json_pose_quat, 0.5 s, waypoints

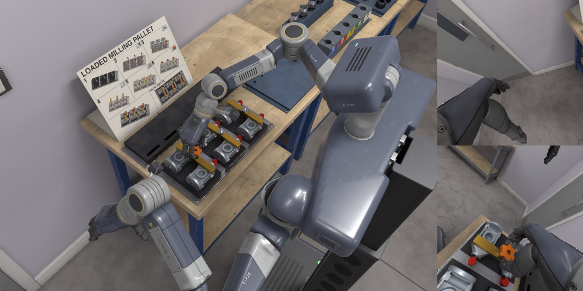R 470 38 108, 0 0 -100, 5 100 0, 29, tips 15 24 124, 24 67 125, 6 67 125, -10 43 56, -22 42 51. L 402 439 271, -13 7 -99, -93 -35 10, 96, tips 15 12 123, 21 -106 124, 4 -106 125, -13 -107 122, -28 -104 102. Base. Camera -4 662 1215, 31 -50 -81, -83 -56 3
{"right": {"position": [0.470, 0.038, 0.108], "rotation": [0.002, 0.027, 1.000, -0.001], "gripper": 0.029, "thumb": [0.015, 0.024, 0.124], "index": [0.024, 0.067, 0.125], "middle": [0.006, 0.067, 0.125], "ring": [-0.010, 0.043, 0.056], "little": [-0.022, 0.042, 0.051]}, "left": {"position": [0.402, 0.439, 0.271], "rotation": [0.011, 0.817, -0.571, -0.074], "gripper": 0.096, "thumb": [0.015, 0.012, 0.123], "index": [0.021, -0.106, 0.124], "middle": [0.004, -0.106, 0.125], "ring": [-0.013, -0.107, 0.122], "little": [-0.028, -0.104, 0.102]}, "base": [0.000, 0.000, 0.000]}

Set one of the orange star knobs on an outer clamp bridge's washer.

{"right": {"position": [0.471, 0.038, 0.106], "rotation": [0.001, 0.302, 0.953, -0.003], "gripper": 0.014, "thumb": [0.018, 0.046, 0.118], "index": [0.022, 0.055, 0.121], "middle": [0.006, 0.057, 0.121], "little": [-0.021, 0.041, 0.051]}, "left": {"position": [0.403, 0.438, 0.272], "rotation": [0.006, 0.817, -0.571, -0.074]}}
